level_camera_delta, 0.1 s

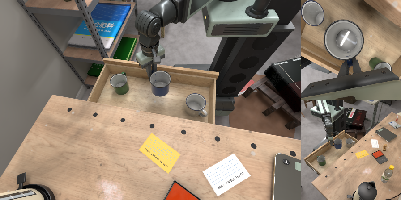R -29 557 448, -1 100 1, -85 0 -53, 13. Camera 710, -6 87 49, 100 7 0

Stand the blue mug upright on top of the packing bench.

R500472500500500500487
